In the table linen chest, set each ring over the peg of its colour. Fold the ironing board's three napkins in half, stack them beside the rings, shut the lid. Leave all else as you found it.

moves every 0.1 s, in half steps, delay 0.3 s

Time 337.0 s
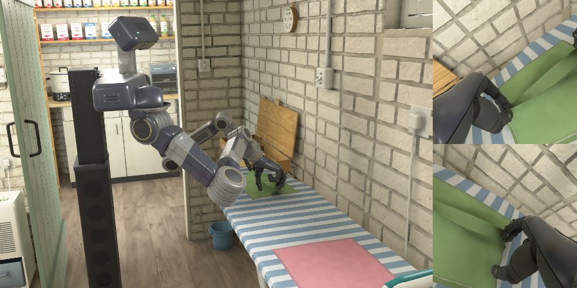C515 R545639613501600502598498522057t515511624i524583625m506583625r490540565l479539559e504606530 L534637661504599487403501478000t514467623i518454624m506451622r490457556l478458551e447632686

hold
hold
hold
hold
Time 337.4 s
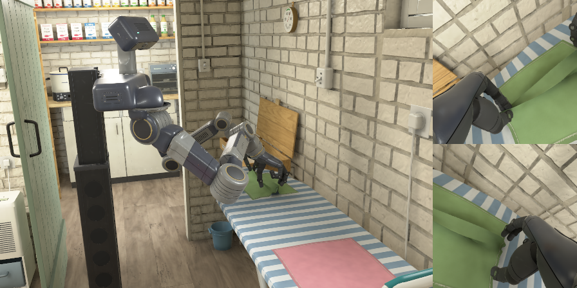C515 R547637614501600502598498522060t515509624i524584625m506584625r490540566l479539559e506604531 L534637661504599487403501478000t514467623i518454624m506451622r490457556l478458551e447632686

hold
R498500499
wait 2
R500500500
R507504507497498501500
R512506515497494501500
R512510515498494499500
R510512511499494497500
R503516507e502498501
R500518504500498500500
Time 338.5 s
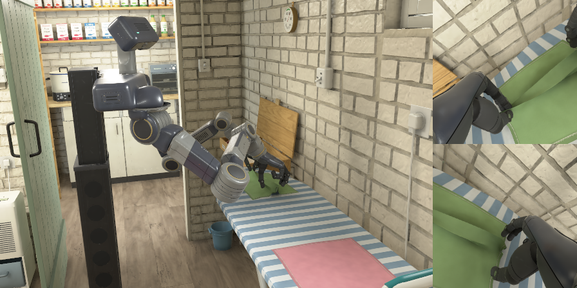C515 R549638615501600501597499524060t515509624i524584625m506584625r490540566l479539559e507604533 L534637661504599487403501478000t514467623i518454624m506451622r490457556l478458551e447632686

R501520503
R499522502
R497514501
R498504499
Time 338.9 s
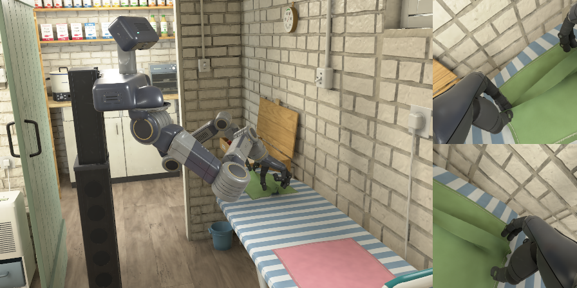C515 R550641617501600500596499527060t515509624i524584625m506584625r490540566l479539559e507604533 L534637661504599487403501478000t514467623i518454624m506451622r490457556l478458551e447632686

hold
hold
R498502499
R498504499
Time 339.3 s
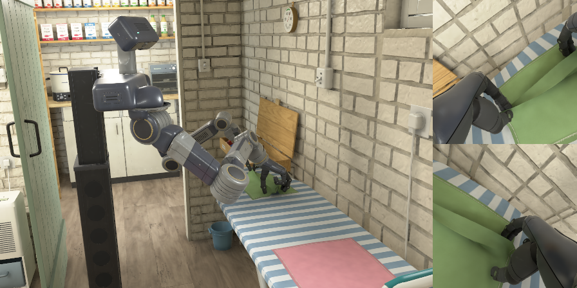C515 R550644617501600500596499527060t515509624i524584625m506584625r490540566l479539559e506606533 L534637661504599487403501478000t514467623i518454624m506451622r490457556l478458551e447632686

R498508499
Rt500500501i500500501
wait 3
R497506501
hold
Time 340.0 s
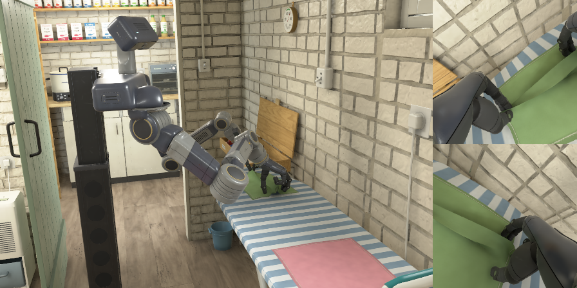C515 R550644617501600501596499527060t515509625i524584626m506584625r490540566l479539559e506606533 L534637661504599487403501478000t514467623i518454624m506451622r490457556l478458551e447632686

hold
R497504498499500497500
hold
Rt500500499
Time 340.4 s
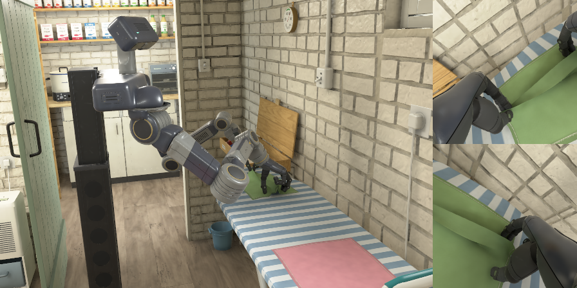C515 R551644617500600500596499527060t515509625i524584626m506584625r490540566l479539559e506605534 L534637661504599487403501478000t514467623i518454624m506451622r490457556l478458551e447632686

hold
hold
Rt499496500i500505500m500504500
R500504500501500498500t499486500i500513500m500515500
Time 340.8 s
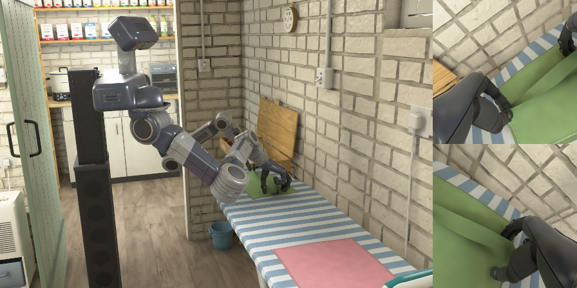C515 R550644617501600500596499527060t515509624i524584626m506584625r490540566l479539559e506605534 L534637661504599487403501478000t514467623i518454624m506451622r490457556l478458551e447632686

R502506501502500497500t499479499i499514500m500522500
R502506501t500478498i500511500m500514500
R502506501t501482496m500504500
R502504501m500498500
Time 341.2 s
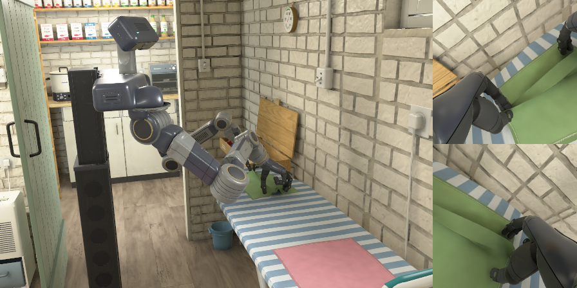C515 R551644617502600501596498527074t515504625i524593626m506594625r490540566l479539559e506606534 L534637661504599487403501478000t514467623i518454624m506451622r490457556l478458551e447632686

R503504499t501496498m500498500
R504504500t500504502m500498500
R506504501t500508503
R506506501t500508503i500500499
